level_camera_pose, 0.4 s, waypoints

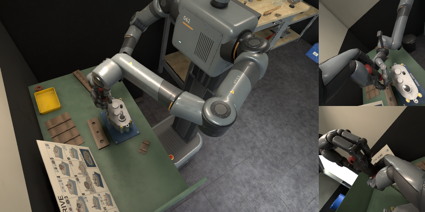R -158 700 492, 62 0 -78, -78 0 -62, 5, tips 17 36 123, 24 58 125, 6 57 124, -14 58 121. L -173 645 512, 0 100 0, 64 0 -76, 25, tips 17 -26 123, 25 -67 124, 6 -69 124, -13 -42 57. Base. Camera 1807, 8 82 57, 99 -10 0
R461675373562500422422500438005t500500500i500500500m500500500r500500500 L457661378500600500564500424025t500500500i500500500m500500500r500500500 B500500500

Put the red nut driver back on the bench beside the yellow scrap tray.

R459675374563500422422500437005 L456661379500600500577500437011t500486497i500505499m500509497r500499499
